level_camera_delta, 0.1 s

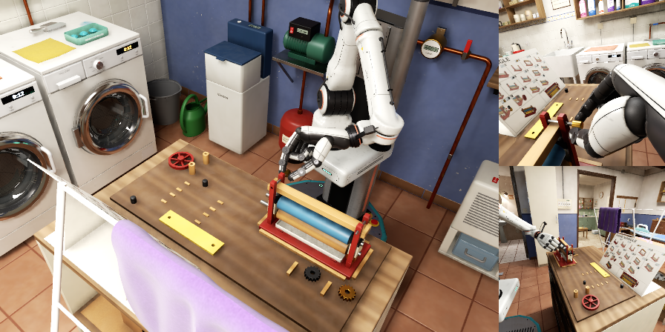R 127 738 869, -59 64 -49, -77 -26 58, 1, tips 22 50 176, 23 81 178, 9 64 89, -14 62 80, -31 59 72. Base. Camera 909, 2 64 77, 100 -2 0

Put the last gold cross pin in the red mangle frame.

R494500492500500500499t502515495i502486495m500499500r500500500l501500501 B500500500
